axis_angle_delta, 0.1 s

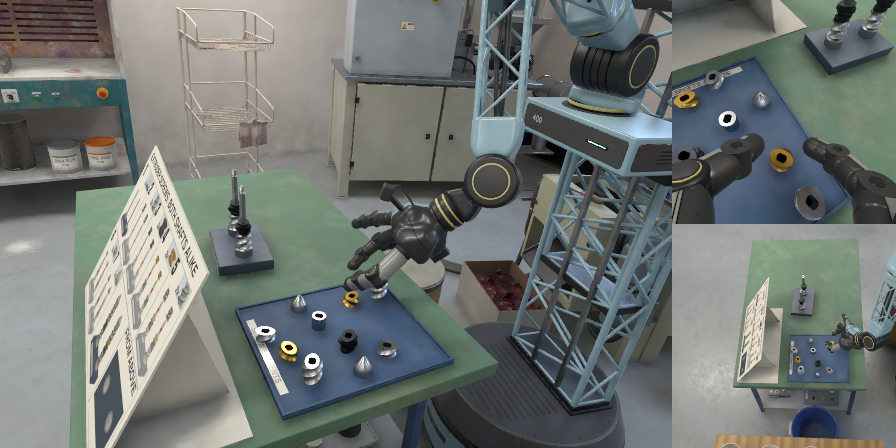R 715 261 79, 67 -26 -70, -36 -93 1, 39, tips 0 -32 176, 30 124 157, 0 30 178, -30 124 157. Camera 948 927 532, -24 -86 -46, -97 24 6

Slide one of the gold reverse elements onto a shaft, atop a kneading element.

position: -0.1 0.1 -2.0; gripper: 3.9; thumb: 0.0 0.0 0.0; index: 0.0 0.0 0.0; middle: 0.0 0.0 0.0; ring: 0.0 0.1 0.0
